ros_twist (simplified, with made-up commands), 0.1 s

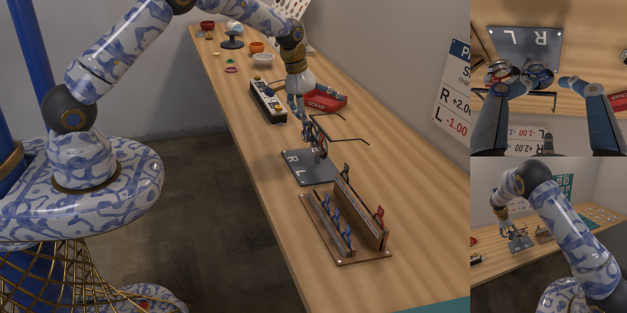R 616 273 135, 26 2 -97, 25 96 8, 94, tips 0 -27 147, 23 13 147, -96 55 128. Camera 438 -776 680, -3 84 -55, 100 2 -2

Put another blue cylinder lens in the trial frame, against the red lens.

twist: {linear: {x: 0.000, y: 0.005, z: -0.002}, angular: {x: 0.00, y: 0.00, z: 0.00}}
gripper: {position: 0.093}
thumb: {thumb_x: 0.000, thumb_y: 0.000, thumb_z: 0.000}
index: {index_x: 0.000, index_y: 0.000, index_z: 0.000}
middle: {middle_x: 0.000, middle_y: 0.000, middle_z: 0.000}
